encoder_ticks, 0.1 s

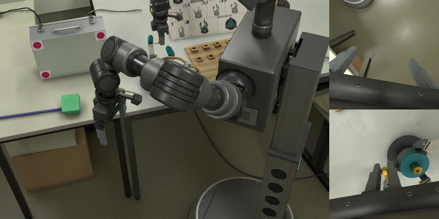R joints 98 35 -122 79 -64 12 95, 589 -353 176, 0 0 -100, -63 77 0, 15. L joints -3 135 13 122 -68 41 137, 359 456 483, 0 0 -100, 0 100 0, 110. Torso joints 770. Base. Camera -198 1213 1494, 31 -63 -71, -91 -42 -3
3160,2442,662,2943,1315,2179,3134,15,2011,3587,2193,3434,1279,2514,3606,110,770,0,0,2048

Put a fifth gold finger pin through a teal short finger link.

3159,2439,663,2941,1314,2179,3136,0,2011,3587,2193,3433,1279,2514,3605,110,770,0,0,2048
